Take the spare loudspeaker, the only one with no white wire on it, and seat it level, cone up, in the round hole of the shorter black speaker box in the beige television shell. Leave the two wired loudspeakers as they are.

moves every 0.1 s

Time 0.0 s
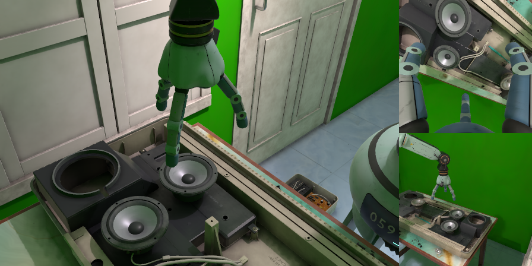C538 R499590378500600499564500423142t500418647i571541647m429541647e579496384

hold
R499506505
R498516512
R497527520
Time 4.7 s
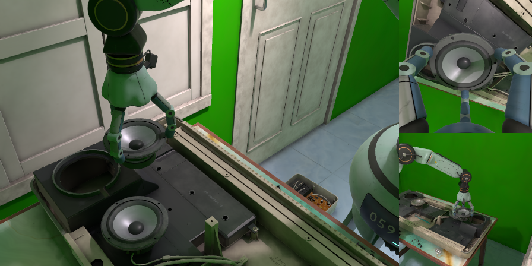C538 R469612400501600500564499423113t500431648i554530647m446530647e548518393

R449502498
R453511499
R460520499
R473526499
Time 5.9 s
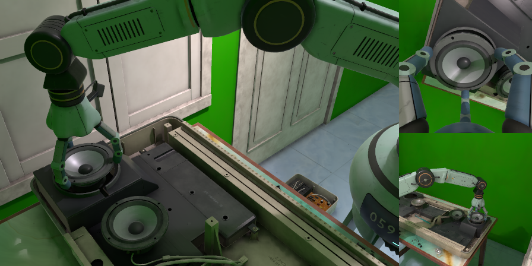C538 R444627399500600500564500423113t500431648i555530647m446531647e529549395

R501501500
R502503499i484494500m515492500
R501503499
R501502499
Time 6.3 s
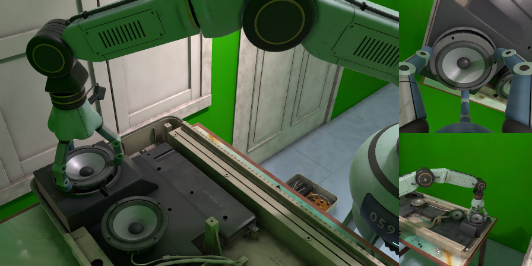C538 R445629399500600500564500423113t500431648i554531647m446530647e529548395

R501503499
R501503500
R501504500
R500503500
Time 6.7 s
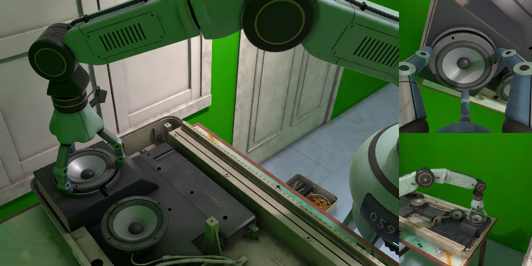C538 R445631399500600499564500423113t500431648i554531647m446530647e529548395

R500499500
Ri485492500m516494500
hold
hold
hold
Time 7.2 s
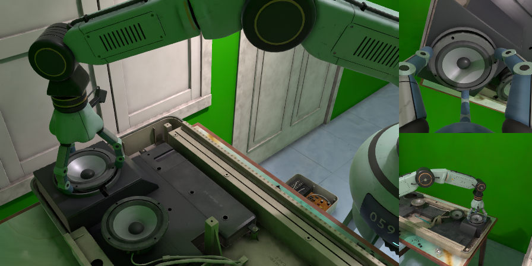C538 R445630399500600500564500423113t500431648i555530647m446530647e529549395

hold
R500500500t500507501i490495500m511495501
R500501500t500502500i497499500m503499500
Rt500499500i501501500m499501500
R500499500t500496500i502502500m497502500
R500492500t500495500i505503500m494503500
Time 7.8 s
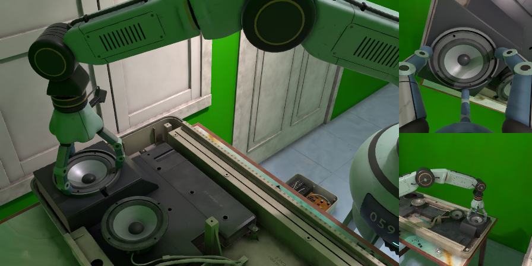C538 R445630399500600500564500423118t500428647i557532647m444532647e529549395

R500484500t500487499i515509500m484509500
R500474500t500490499
R500468500
R500466500
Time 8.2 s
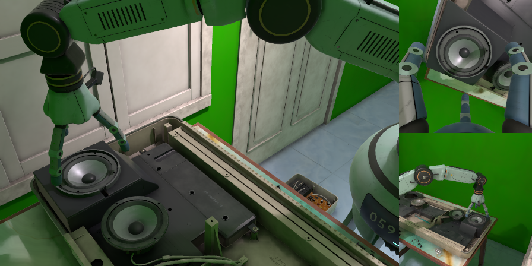C538 R445618399500600500564500423142t500417646i571540647m429541647e531545395

R500466500t500501500
R500471501t500501500
R500480501
R500490500
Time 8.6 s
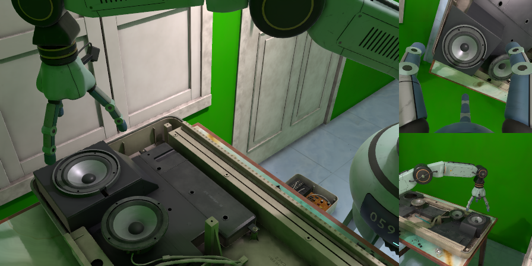C538 R445607399500600500564500423142t500418646i571540647m429541647e532543395

R500497500
hold
hold
hold
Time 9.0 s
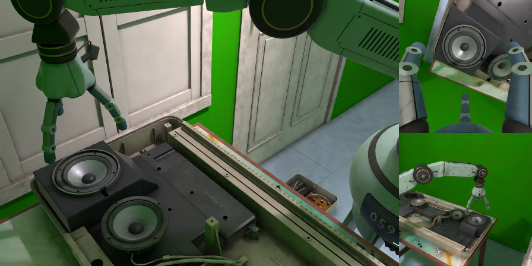C538 R445607399500600500564500423142t500418646i571540647m429541647e531543395

hold
hold
hold
hold
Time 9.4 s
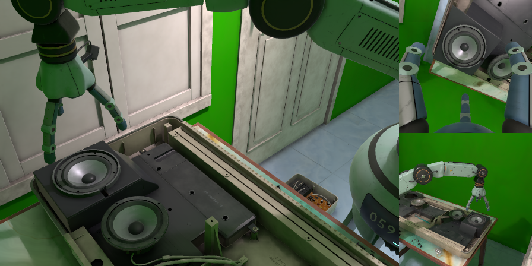C538 R445607399500600500564500423142t500418646i571540647m429541647e531543395

done
